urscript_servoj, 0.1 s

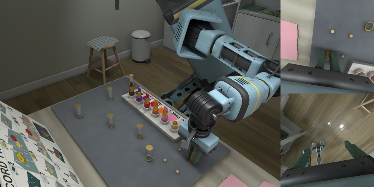R joints 8 125 39 110 123 -88 38, 438 -345 246, 0 0 -100, 0 -100 0, 110. L joints -48 55 82 103 85 -92 13, 184 683 34, 0 -1 -100, 57 -82 1, 16. Torso joints 336. Base. Camera 384 1123 614, -5 -81 -59, -100 6 0
servoj([0.1443, 2.1807, 0.6748, 1.9173, 2.1490, -1.5391, 0.6631]) # right
rq_move(0) # right
servoj([-0.8355, 0.9559, 1.4377, 1.7919, 1.4817, -1.6115, 0.2224]) # left
rq_move(218) # left
set_torso([0.336])
set_base([0.000, 0.000, 0.0000])

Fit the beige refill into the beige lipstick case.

servoj([-0.8385, 0.9581, 1.5090, 1.8078, 1.5000, -1.6793, 0.2349]) # left
rq_move(255) # left
set_base([0.000, 0.000, 0.0002])
